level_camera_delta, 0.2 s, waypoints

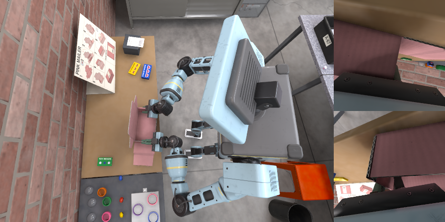R -88 1058 322, -61 78 16, -7 15 -99, 21. L -84 1048 113, -88 46 5, -6 1 -100, 2. Base. Camera 1092, 5 96 29, 100 -6 0

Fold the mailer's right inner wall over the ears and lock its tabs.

R499499500489500501494 L500501501500500499498 B500500500
